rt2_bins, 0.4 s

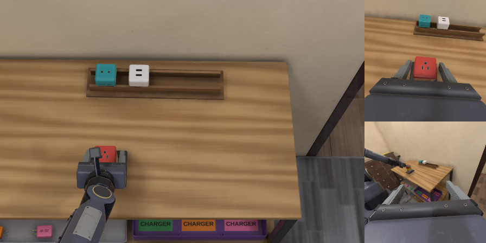R 306 -199 1061, 48 84 -25, 84 -52 -12, 110. L 442 546 850, 75 17 -64, 22 -98 0, 72. Base. Camera -64 293 2265, 41 6 -91, 22 -98 4

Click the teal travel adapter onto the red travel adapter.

0 128 128 128 128 128 128 0 134 130 153 128 128 128 87 128 128 128
